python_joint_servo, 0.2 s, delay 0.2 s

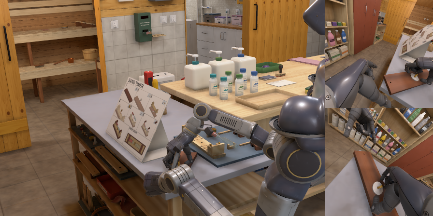R joints 30 45 -34 67 52 -79 -48, 598 -198 815, 2 1 -100, 62 78 2, 31, tips 16 15 107, 16 79 108, 6 43 74, -9 40 64, -22 40 57. L joints 19 20 -42 93 24 -49 52, 559 -12 848, 15 -75 -64, -98 -20 1, 72, tips 15 12 123, 15 -106 124, 6 -43 74, -10 -40 66, -21 -39 60. Torso joints 527. Base. Camera -52 979 1494, 49 -82 -31, -86 -50 -5
right.servo_j([0.522, 0.788, -0.602, 1.173, 0.912, -1.376, -0.831])
right.gripper.move(0.031)
right.move_thumb(0.016, 0.015, 0.107)
right.move_index(0.016, 0.079, 0.108)
right.move_middle(0.006, 0.043, 0.074)
right.move_ring(-0.009, 0.040, 0.064)
right.move_little(-0.022, 0.040, 0.057)
left.servo_j([0.340, 0.354, -0.729, 1.622, 0.424, -0.864, 0.911])
left.gripper.move(0.072)
left.move_thumb(0.015, 0.012, 0.123)
left.move_index(0.015, -0.106, 0.124)
left.move_middle(0.006, -0.043, 0.074)
left.move_ring(-0.010, -0.040, 0.066)
left.move_little(-0.021, -0.039, 0.060)
torso.move(0.527)
base.move(0.000, 0.000, 0.000)

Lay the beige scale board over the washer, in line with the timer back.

right.servo_j([0.524, 0.817, -0.592, 1.196, 0.919, -1.418, -0.805])
right.move_middle(0.006, 0.044, 0.074)
right.move_ring(-0.009, 0.040, 0.066)
right.move_little(-0.021, 0.039, 0.059)
left.move_index(0.015, -0.105, 0.124)
